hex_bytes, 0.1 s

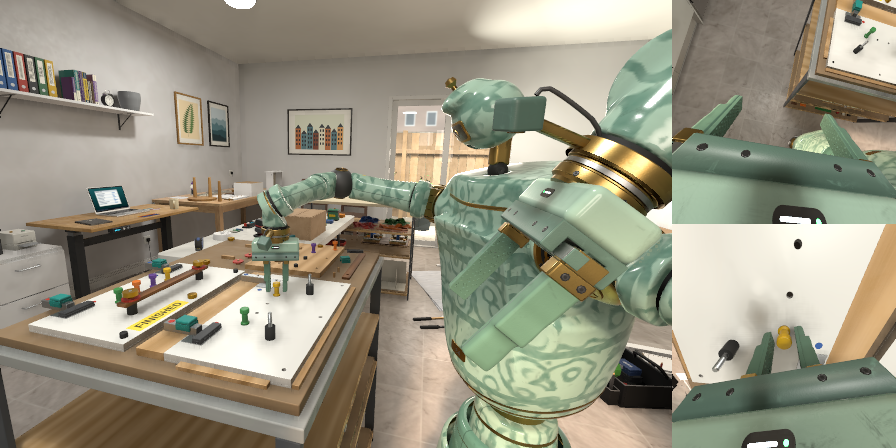R -141 316 771, 0 100 0, -99 0 -10, 30. L 118 122 256, -57 81 14, 26 1 97, 110. Base. Camera 376, 0 20 98, 100 -2 0

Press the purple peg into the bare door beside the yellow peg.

7E47F8745800800800BB1800800800800800800000800800800
